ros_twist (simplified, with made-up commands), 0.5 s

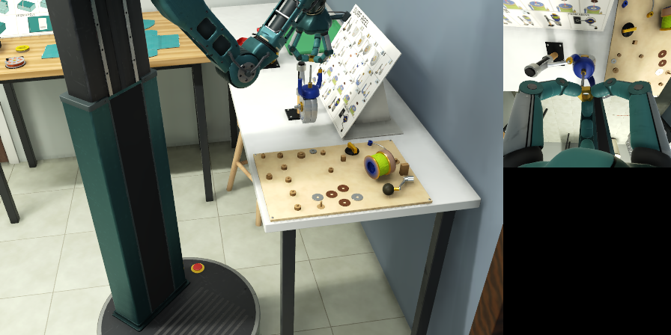R 220 437 243, -1 0 -100, 27 -96 0, 18, tips 0 -18 136, 14 8 136, -15 9 136. Base. Camera 910 -818 883, -48 66 -57, 82 57 -3

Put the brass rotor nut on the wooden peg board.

twist: {linear: {x: 0.110, y: -0.086, z: -0.124}, angular: {x: -0.04, y: 0.05, z: 0.05}}
gripper: {position: 0.003}
thumb: {thumb_x: 0.000, thumb_y: 0.000, thumb_z: 0.000}
index: {index_x: 0.000, index_y: 0.000, index_z: 0.000}
middle: {middle_x: 0.000, middle_y: 0.002, middle_z: -0.002}
cmd_vel: {linear: {x: 0.000, y: 0.000}, angular: {z: 0.000}}
